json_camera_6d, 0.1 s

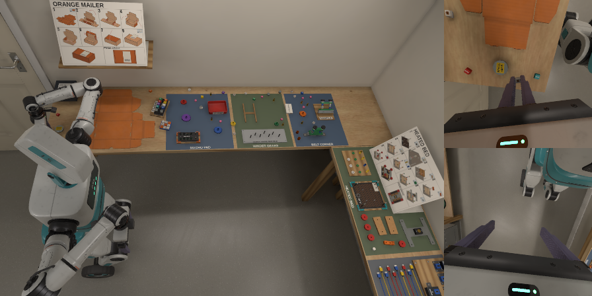R -396 363 1291, -10 50 86, -8 -86 50, 128. L -969 -87 1733, -10 50 86, 35 82 -44, 14. Base. Camera 2394, 10 -51 -86
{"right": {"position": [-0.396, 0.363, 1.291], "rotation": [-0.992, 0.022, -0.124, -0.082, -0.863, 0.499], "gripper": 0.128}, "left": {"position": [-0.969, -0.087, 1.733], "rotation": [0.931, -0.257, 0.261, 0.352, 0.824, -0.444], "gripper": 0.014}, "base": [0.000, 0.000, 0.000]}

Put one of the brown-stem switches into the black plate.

{"right": {"position": [-0.396, 0.363, 1.292], "rotation": [-0.992, 0.022, -0.125, -0.082, -0.863, 0.498], "gripper": 0.128}, "left": {"position": [-0.953, -0.111, 1.706], "rotation": [0.931, -0.259, 0.257, 0.352, 0.823, -0.445], "gripper": 0.000}, "base": [0.000, 0.000, 0.000]}
